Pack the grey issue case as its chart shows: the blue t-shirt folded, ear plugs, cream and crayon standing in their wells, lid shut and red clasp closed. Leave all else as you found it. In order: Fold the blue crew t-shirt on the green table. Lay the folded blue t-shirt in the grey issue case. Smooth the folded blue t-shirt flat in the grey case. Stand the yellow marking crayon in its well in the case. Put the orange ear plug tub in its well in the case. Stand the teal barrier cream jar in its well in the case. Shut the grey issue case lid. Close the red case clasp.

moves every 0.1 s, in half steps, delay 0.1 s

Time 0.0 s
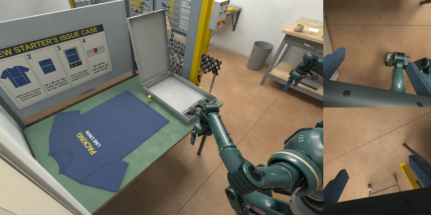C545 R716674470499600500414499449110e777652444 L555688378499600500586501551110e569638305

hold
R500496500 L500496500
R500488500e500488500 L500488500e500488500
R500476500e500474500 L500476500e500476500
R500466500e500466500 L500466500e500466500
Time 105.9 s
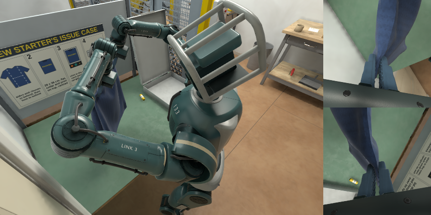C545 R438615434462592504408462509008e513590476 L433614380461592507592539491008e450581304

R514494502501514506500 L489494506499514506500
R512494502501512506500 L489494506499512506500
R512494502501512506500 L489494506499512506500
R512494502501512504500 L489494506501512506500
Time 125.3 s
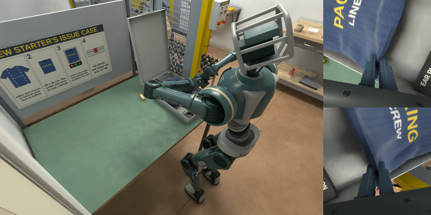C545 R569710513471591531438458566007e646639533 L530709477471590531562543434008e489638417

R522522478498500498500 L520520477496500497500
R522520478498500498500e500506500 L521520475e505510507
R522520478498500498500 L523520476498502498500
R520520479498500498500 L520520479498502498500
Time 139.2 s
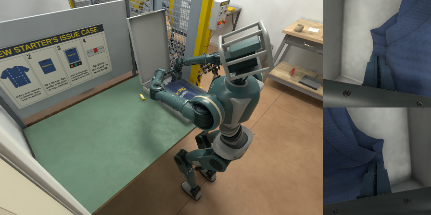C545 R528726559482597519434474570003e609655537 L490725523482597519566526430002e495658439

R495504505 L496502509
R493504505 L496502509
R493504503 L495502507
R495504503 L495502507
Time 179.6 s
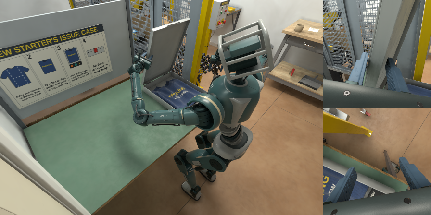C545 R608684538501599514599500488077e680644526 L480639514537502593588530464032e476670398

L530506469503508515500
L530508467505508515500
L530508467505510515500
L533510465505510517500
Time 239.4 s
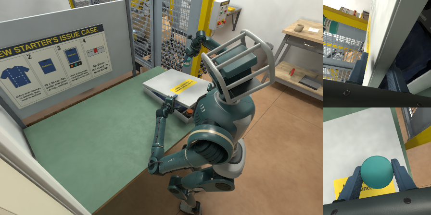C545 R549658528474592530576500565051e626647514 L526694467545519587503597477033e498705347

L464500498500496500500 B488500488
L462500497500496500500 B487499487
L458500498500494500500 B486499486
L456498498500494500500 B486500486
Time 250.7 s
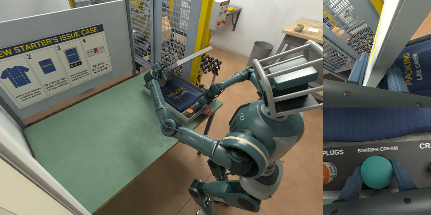C545 R571718472469592525562500578051e653657492 L508648484542530586550571451033e513659373

hold
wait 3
R500500500500500500514
R500500500500500500508
hold
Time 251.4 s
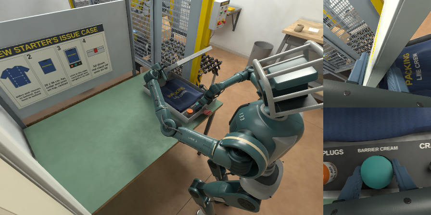C545 R571718472470592525562500578055e653657492 L508648484542530586551571451033e513659373

hold
R500500500500500500506
hold
hold
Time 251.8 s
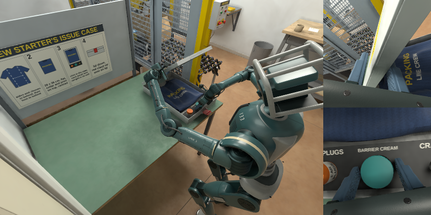C545 R571718472470592525562500578065e653657492 L508648484542530586551571451033e513659373

hold
R500496500
R500484500
R500470500
R500458500
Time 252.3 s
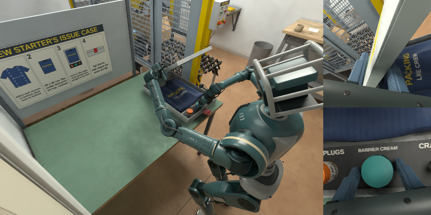C545 R571716472470592525562500578065e653657492 L508648484542530586551571451033e513659373

R502454500
R505454505
R511456508
R522458514
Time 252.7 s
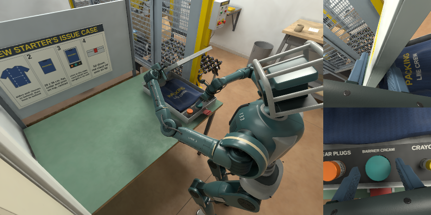C545 R571707472470592525562500578065e654653492 L508648484542529586551571451033e513659373

R533464522
R539466529
R543470530
R542476528
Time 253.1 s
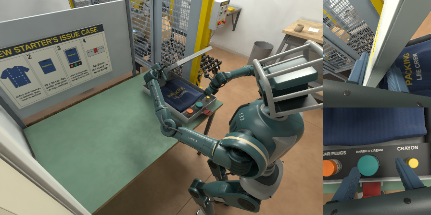C545 R578698476470592525562500578065e663650491 L508648484542530586551571451033e513659373

R540482527498500500495
R540482527498502500500
R540484526498502498493
R540486526498502498494
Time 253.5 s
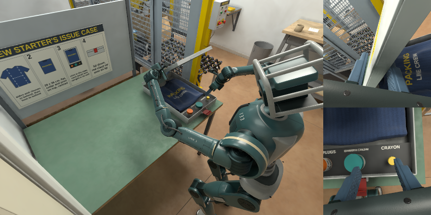C545 R587693483470592524563500578060e676648488 L508648484542530586551571451033e513659373

R540486527500502498493
R540486527
R542486528498502500495
R544488528
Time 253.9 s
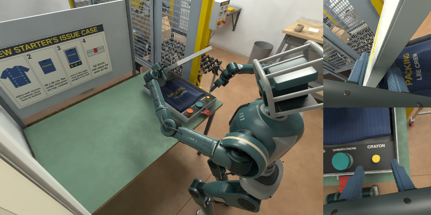C545 R596690488471593524564500577048e685647483 L508648484542530586551571451033e513659373

R544490528498502498495
R544490528
R543490530498502498494
R545492531
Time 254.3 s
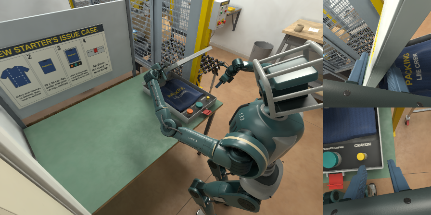C545 R606687494472593523565500576038e695647477 L508648484542530586551571451033e513659373

R545494531500502498495
R548494529
R547494531498502500495
R549496531e527506476
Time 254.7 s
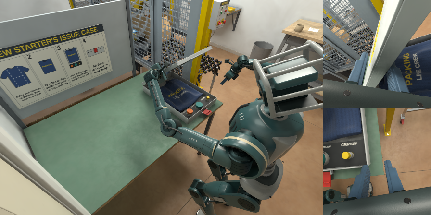C545 R616686501473593524566500575027e702646471 L508648484542530586551571451033e513659373

R545498531498502498494e524508478
R537498523e517504485
R525500517e510500488
Re505500495
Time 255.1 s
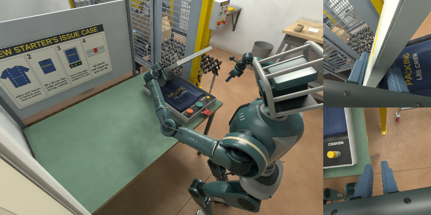C545 R626685507474594522567501575016e707647466 L508648484542530586551571451033e513659373

hold
hold
R500500500
hold
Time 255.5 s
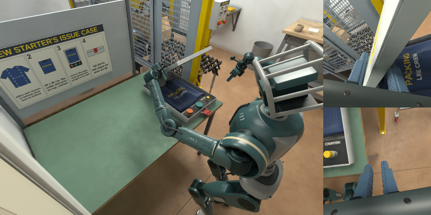C545 R627685508474594523567500575016e708647466 L508648484542530586551571451033e513659373

L502500498502500502500
L505502495503502505500
L508508491505502505500
L512514488505502505505
L515520484507504507500
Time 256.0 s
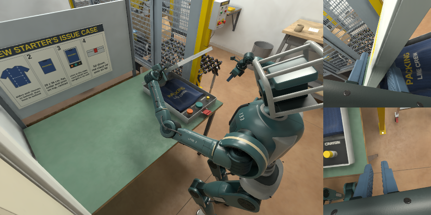C545 R627685508474594523567500575016e708647465 L509649483542529586548573452033e512661372

L515520484506504509508
L515522484506502509500
L517526483508504510504
L518528481508504510500
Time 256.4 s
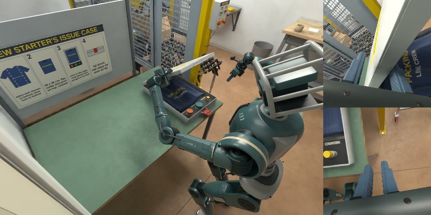C545 R627685508474594523567500575016e708647465 L513653480542527587542579455041e511668367

L517528483508504510504
L517530483508504510500
L517530483510504512504
L520532481508506514500
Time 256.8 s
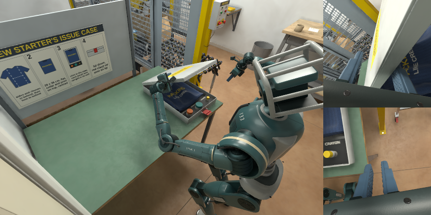C545 R627685508474594523567500575016e708647465 L517660476542525587534584459050e511676361

L524534480505506515500
L524536478503508519500
L526540478500510522500
L526542480498510522500e495506481
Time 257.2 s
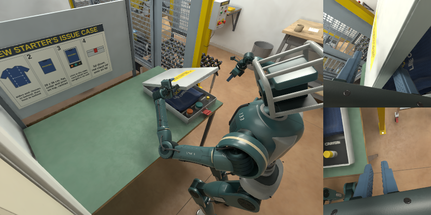C545 R627685508474594523567500575016e708647465 L521668472543527586521590462054e511682356

L524544480498510522500
L522544480498510524500
L520544479498508524500
L520542481498508522500
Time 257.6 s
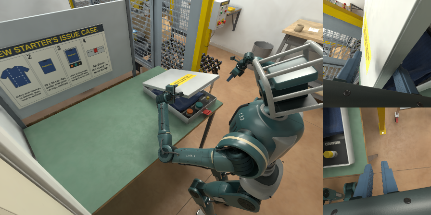C545 R627685508474594523567500575016e708647465 L526678467544536583502591459054e510684352

L518544481496508522500
L515542484496506520500
L515540486498504520500
L515538486498504520500
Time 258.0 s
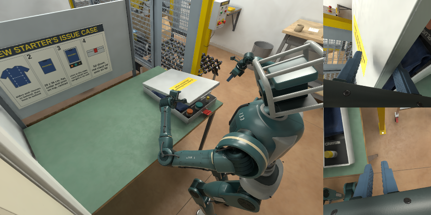C545 R627685508474594523567500575016e708647465 L530688464541545580484589458054e510686348

L513538486497504518500
L510536490497504516500
L508532491499504516500
L507528493499502514500
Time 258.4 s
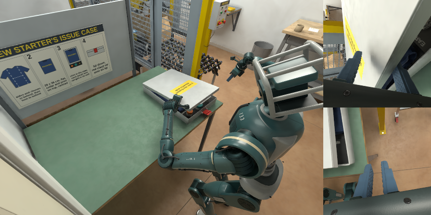C545 R627685508474594523567500575016e708647465 L532697461536552578471585457054e510687346

L507526493498500512500
L505516495499500508500
L503506496499502504500
hold
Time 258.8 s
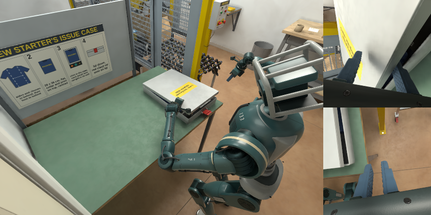C545 R627685508474594523567500575016e708647465 L534703460532555577463582457054e511688345

hold
hold
L500500500
L498502498
L496506497
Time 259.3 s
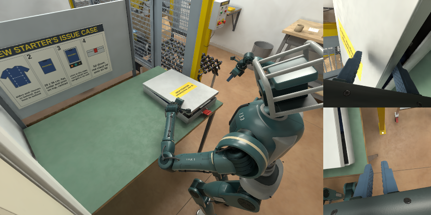C545 R627685508474594523567500575016e708647465 L534703460532556577462582457054e511688345

L496506497
L495506495
L495506495
L495506495
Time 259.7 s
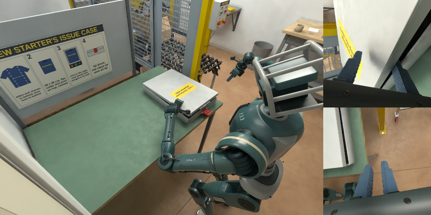C545 R627685508474594523567500575016e708647465 L533705459532556577462582457054e511689344

L497504495
L497504495
L495508495
L495510495
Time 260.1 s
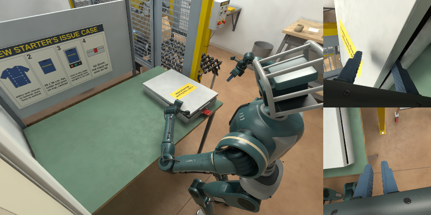C545 R627685508474594523567500575016e708647465 L532705458533555577462582458054e511689343

L493512493
L491514492
L500500500500500500500
L500502500496498501500
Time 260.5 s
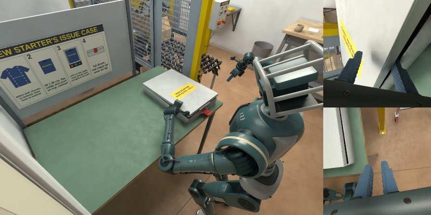C545 R627685508474594523567500575016e708647465 L532705458533554578462583459053e511690342

L500504500496498501500
hold
hold
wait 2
L498504498496500501500
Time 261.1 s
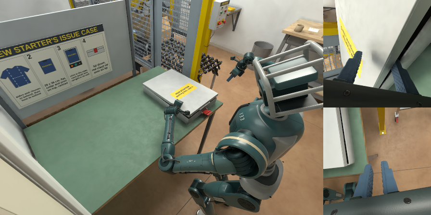C545 R627685508474594523567500575016e708647465 L532705458533554577462582458054e511690343

L497504495
L495506495
L493506493
L493510493
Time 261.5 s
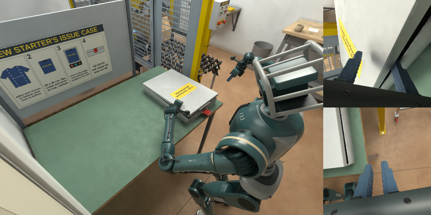C545 R627685508474594523567500575016e708647465 L532705458533555577462582457053e511689343

L492512490
L490514490
L490518490
L488518490
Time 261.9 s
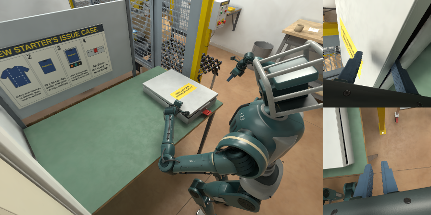C545 R627685508474594523567500575016e708647465 L532705458533554577462583458052e511690342

L498500500500500500500
hold
hold
hold
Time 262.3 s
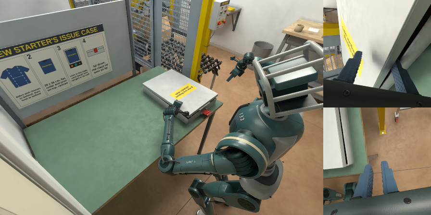C545 R627685508474594523567500575016e708647465 L532705458533553578463583459054e511690341

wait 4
L500500500
L498498500
L494498497
L493500495
L493502495
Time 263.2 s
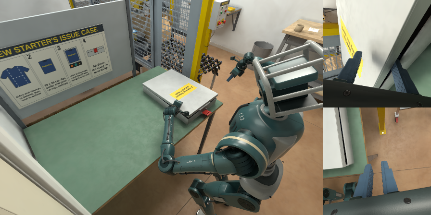C545 R627685508474594523567500574016e708647465 L532705458534553578462583459054e511690342

L491504492
L489508492
L489510492
L489512492
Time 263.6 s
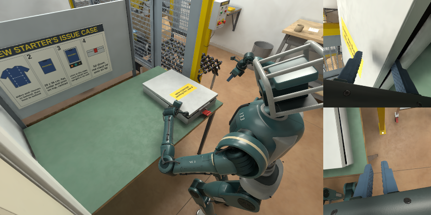C545 R627685508474594523567500575016e708647465 L531705457534552578463584460053e511690341

L488512490
L486514489
L502500502500500500500
hold
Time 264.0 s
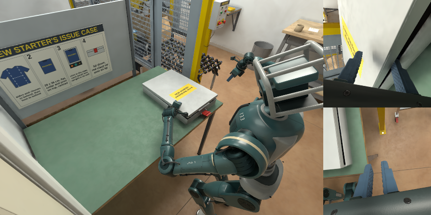C545 R627685508474594523567500575016e708647465 L530705456534552578463584461053e511690340

hold
hold
L504502503
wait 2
L504498503
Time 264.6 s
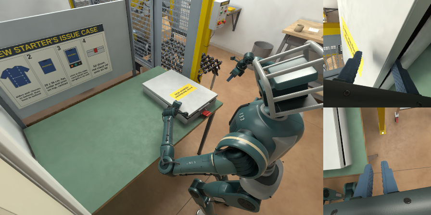C545 R627685508474594523567500575016e708647465 L530705456534552578463584460054e511690340

L504496503
L504494503
L502492502
L500492500
L498492498
L496496497
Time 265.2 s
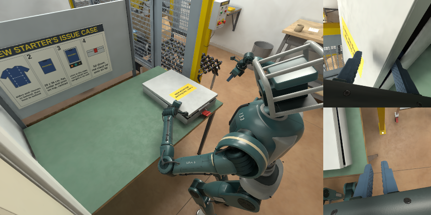C545 R627685508474594523567500575016e708647465 L530704456534552578463584460054e511690340

L496498497
hold
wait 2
L498498498
L497498495
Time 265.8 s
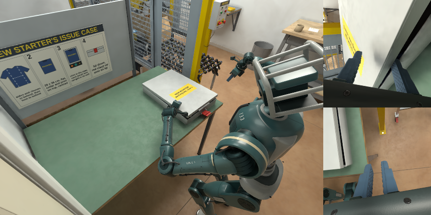C545 R627685508474594523567500575016e708647465 L530704456534552578463584460054e511690339

L497500495
hold
L498502498
L498504498
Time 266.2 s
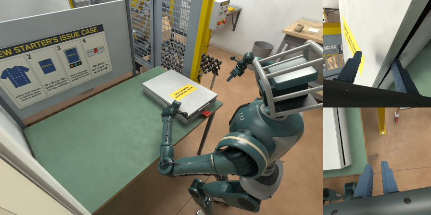C545 R627685508474594523567500575016e708647465 L529704455534552578463584460054e510690339

L498506498
L498504498
L498504498
L498504498
